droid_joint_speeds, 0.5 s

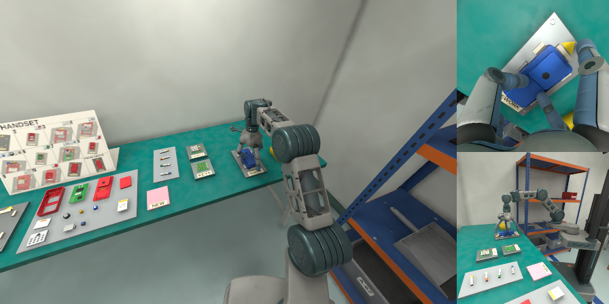R joints 6 -31 40 66 1 74 84, 663 187 55, 0 0 -100, 51 -86 0, 27, tips 0 -23 155, 98 0 155, 0 23 155, -98 0 156. Torso joints 470. Camera 23 178 648, 73 13 -67, 18 -98 0

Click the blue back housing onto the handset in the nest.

[0.06, -0.11, -0.31, 0.16, 0.07, -0.05, -0.02, 0.25, 0.000, -0.117, 0.016, 0.048, 0.000, -0.033, 0.000, 0.137, 0.027, -0.048, 0.000, -0.032, 0.000]
